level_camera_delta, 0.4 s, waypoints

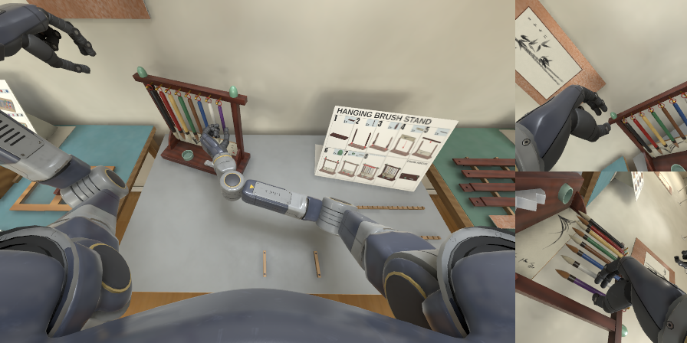R -128 433 450, 25 0 97, -97 -4 25, 18, tips 15 30 124, 24 63 125, 6 63 125, -10 40 65, -22 39 60. L -378 183 407, 10 83 55, -14 56 -82, 22, tips 15 -28 125, 24 -65 125, 6 -65 126, -10 -40 66, -22 -39 60. Base. Head 0 57. Camera 674, 0 84 54, 100 0 0

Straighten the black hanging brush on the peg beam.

R485496444500500500499t500501500i500500500m500500500r500500500l500500500 L500503501500499498501t500500500i500500500m500500500r500500500l500500500 B500500500
